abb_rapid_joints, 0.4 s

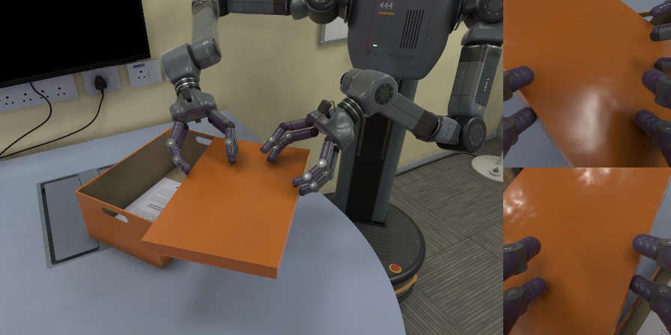R joints 35 91 -42 113 111 -34 76, 683 -387 233, 62 49 -62, 47 -86 -21, 84, tips 22 -52 176, 22 51 176, -22 52 176, -22 -52 176. L joints 26 2 -48 107 14 -66 112, 660 -211 233, 57 -62 -54, -63 -75 18, 99, tips 22 60 176, 22 -59 176, -22 -61 176, -22 60 176. Torso joints 614. Camera 1373 -74 716, -80 -24 -56, -29 96 0
T_ROB_R: MoveAbsJ [34.7,91.1,-41.9,112.7,111.2,-34.3,75.8], vmax, fine, tool0;
T_ROB_R: g_MoveTo 84.1;
T_ROB_R: Set_thumb [22.1,-51.8,176.2];
T_ROB_R: Set_index [22.1,51.5,175.7];
T_ROB_R: Set_middle [-22.1,52.0,175.6];
T_ROB_R: Set_ring [-22.1,-51.6,175.7];
T_ROB_L: MoveAbsJ [26.1,1.7,-47.8,107.4,14.2,-65.7,112.4], vmax, fine, tool0;
T_ROB_L: g_MoveTo 99.2;
T_ROB_L: Set_thumb [22.1,59.5,176.0];
T_ROB_L: Set_index [22.1,-58.9,176.2];
T_ROB_L: Set_middle [-22.1,-60.9,175.7];
T_ROB_L: Set_ring [-22.1,59.6,176.2];
Set_torso [614.3];

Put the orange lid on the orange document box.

T_ROB_R: MoveAbsJ [36.7,104.1,-48.9,111.8,133.5,-31.4,58.7], vmax, fine, tool0;
T_ROB_R: g_MoveTo 84.3;
T_ROB_R: Set_index [22.1,51.4,175.7];
T_ROB_R: Set_middle [-22.1,38.0,175.6];
T_ROB_R: Set_ring [-22.1,-51.8,175.4];
T_ROB_L: MoveAbsJ [27.1,-5.1,-53.6,101.9,12.4,-63.4,112.3], vmax, fine, tool0;
T_ROB_L: g_MoveTo 99.1;
T_ROB_L: Set_thumb [22.1,59.8,176.1];
T_ROB_L: Set_index [22.1,-59.2,176.2];
T_ROB_L: Set_middle [-22.1,-47.2,176.6];
